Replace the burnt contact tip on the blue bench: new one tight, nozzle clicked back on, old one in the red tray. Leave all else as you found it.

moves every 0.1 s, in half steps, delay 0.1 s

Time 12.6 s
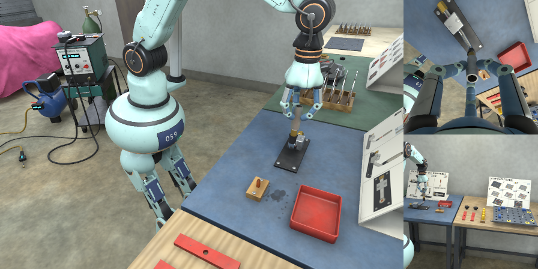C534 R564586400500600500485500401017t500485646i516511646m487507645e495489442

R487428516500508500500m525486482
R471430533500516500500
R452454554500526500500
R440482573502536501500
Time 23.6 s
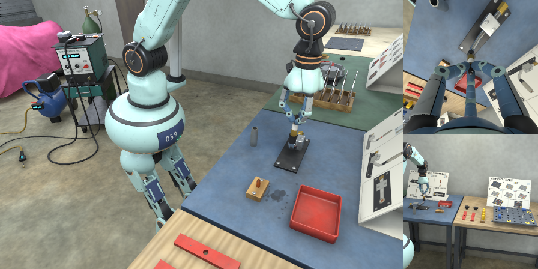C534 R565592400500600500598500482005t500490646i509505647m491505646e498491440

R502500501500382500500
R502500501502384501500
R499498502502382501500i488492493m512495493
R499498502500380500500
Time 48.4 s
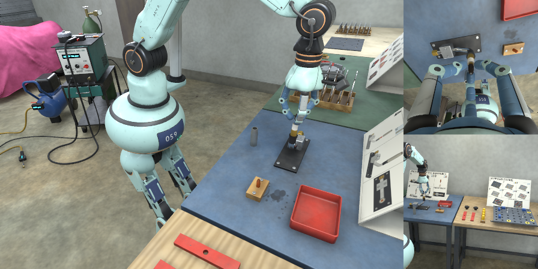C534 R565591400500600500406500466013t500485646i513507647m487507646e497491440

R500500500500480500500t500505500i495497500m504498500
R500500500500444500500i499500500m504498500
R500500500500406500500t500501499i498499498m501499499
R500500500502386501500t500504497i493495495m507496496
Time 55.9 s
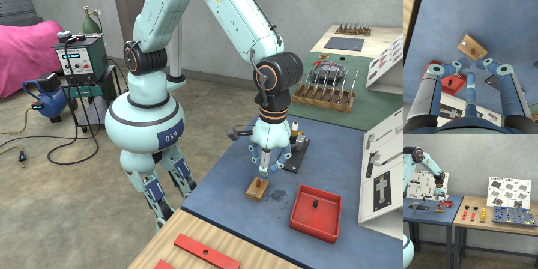C534 R537613371501600500546500589022t500481647i517510647m484510647e492498423

R491554506
R499538502
R500522500
R500510500
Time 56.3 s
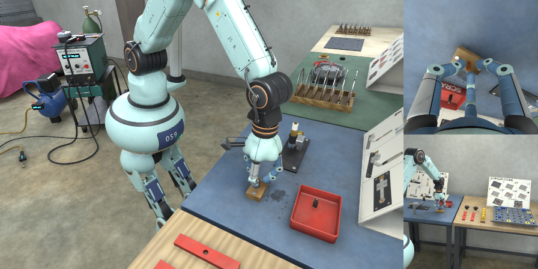C534 R536622372500600500552500585022t500481647i517510647m484510647e495501421

R501504498
hold
hold
R500500500
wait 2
R499504497t500506500i496498500m505497500
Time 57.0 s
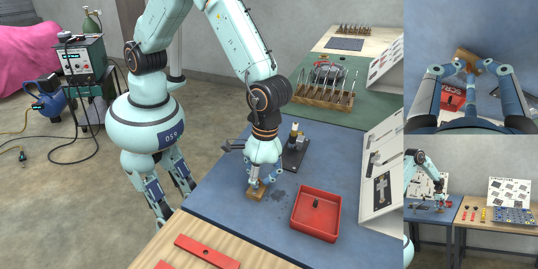C534 R536623372500600500552500586022t500481647i517510647m484509647e495501421

R499506494
Rt500506500i496497500m505497500
Rt500506500i496497500m505497500
Rt500506500i496497500m505497500
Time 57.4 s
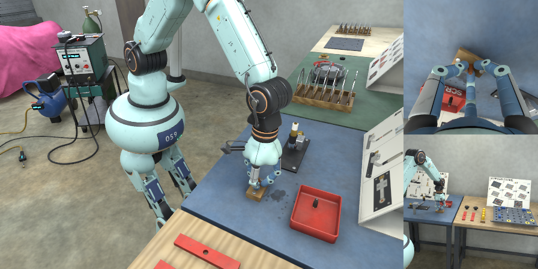C534 R536624371500600500552500586010t500488647i512507647m489506647e495502420

Ri495498500m506497500
Rt500500499i495497500m501499499
R500502500t500506497i495497497m507495496
Rt500511494i490494493m512493492
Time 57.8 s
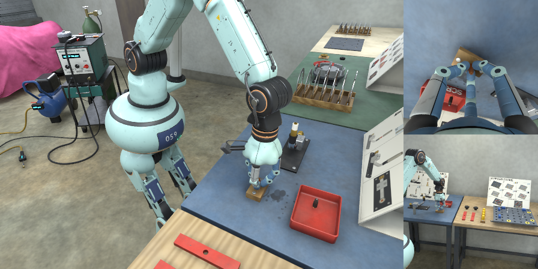C534 R536623371500600500552500586006t500489648i510505648m490506648e495502420

R500500500t500513494i489494492m514492491
R500490500t500510495i491495494m512493493
R500476500500498500500
R500452500500488500500
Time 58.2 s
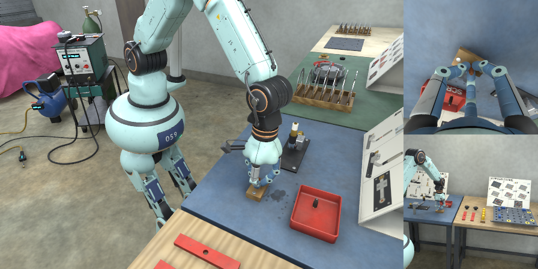C534 R536621371500600500551500586005t500491647i510505646m491506647e494501421

R500430500500476500500
R500412500500464500500
R503398502500452500500
R509394511502444501500i490494494m511491493
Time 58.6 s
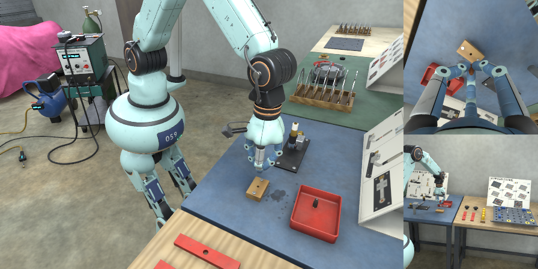C534 R536603371500600499527501596005t500491647i510505646m491506647e489493427

R522400522502440501500t500510495i488494493m512491492
R539414538502436501500t500512494i487493492m514490491
R555434554502434501500m515490490
R568462567502434501500
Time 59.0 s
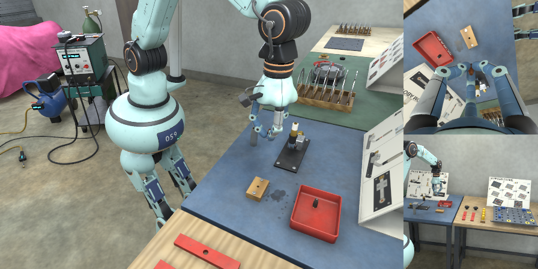C534 R544584379500600500480500598004t500491647i510506646m491506647e487488435

R575486572500438500500i487492492
R580498575500442500500
R573506570503448499500
R556518557503458499500t500510495i489494494m512491492
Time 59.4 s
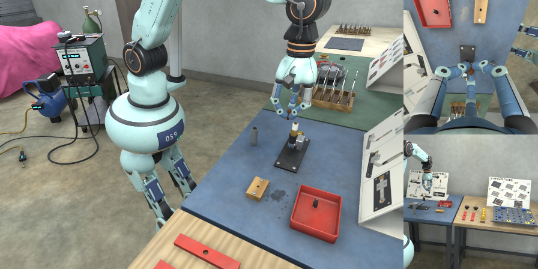C534 R560583395500600500440500580004t500491647i510505646m491506647e493488440

R539528538501468498500t500511494i487493493m514490491
R519524518501482498500t500510495i489494494m512491492
R507514504t500509496i491495495m510492494
R500506500
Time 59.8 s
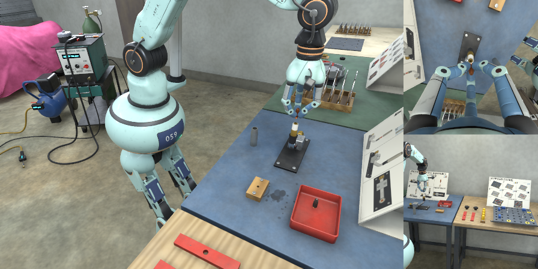C534 R565588400500600500429500570005t500491647i510505646m491506647e496490441

R500504500
Rm511492493
hold
hold
R498506499
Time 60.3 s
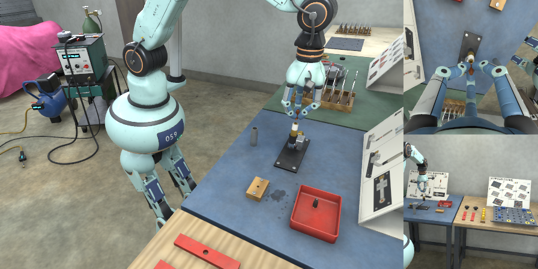C534 R565588400500600500429500570005t500491647i510506646m491506647e497491441

R499510497
R501510498
R501508498
R500506500
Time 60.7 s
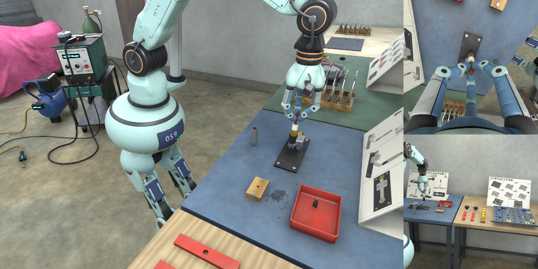C534 R565590400500600500429500570005t500491647i510506646m491506647e497491440

R500504500
R500504500
R500506500
hold
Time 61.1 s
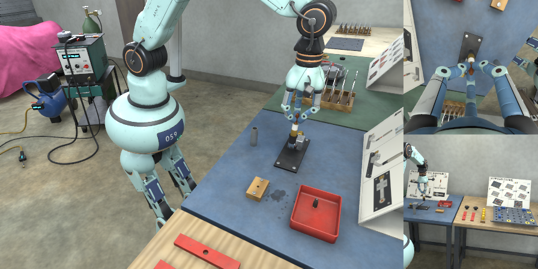C534 R565591400500600500429500570005t500491647i510506646m491506647e497491440

Rt500509495i490494494m511491493
Rt500511494i489493493m513490491
Ri487492493m514490491
Rt500512494i487492492m515489490
hold
R500502500500508500500
R500502500500546500500
R500502500500588500500
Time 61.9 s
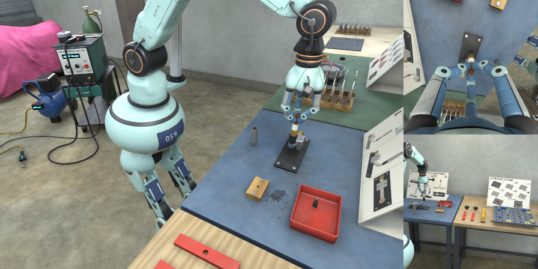C534 R565591400500600500439500580004t500491647i510505646m491506647e497491440

R500502500499608502500
R500502500499612502500
R500502500498614499500
R499502502498614499500
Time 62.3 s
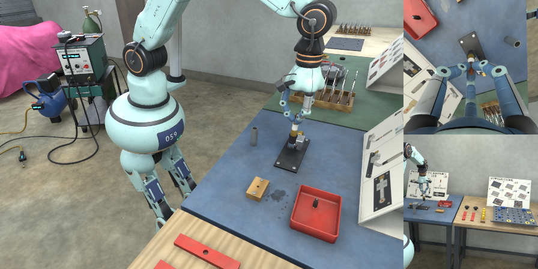C534 R565591400500600500518500598004t500491647i510505646m492505647e497491440

R501502503500612500500
R502502501500612500500
R502502501500610500500
R502502501500610500500
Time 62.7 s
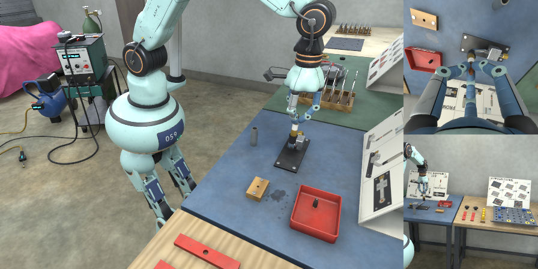C534 R565591400500600500585500553004t500491647i510505646m492505647e498491440

R502502501498612499500
R502502501498612499500
R502502501501612498500i487494492m513489491
R502502501501614498500
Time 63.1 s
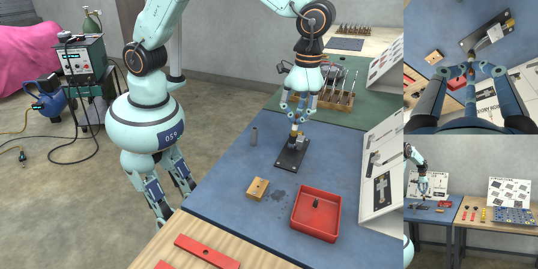C534 R565591400500600500596500473004t500491647i510505646m491505647e498491440

R502502501498614499500
R502500501498612499500
R502500501498612499500
R503502499501614498500
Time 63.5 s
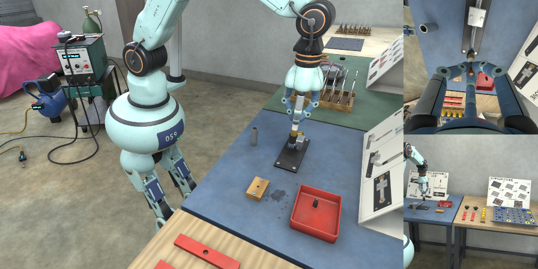C534 R565591400500600500543500410004t500491647i509505646m491505647e497491440

R503502499501612498500
R501500498498614499500
R500500500498612499500
R500500500498610499500
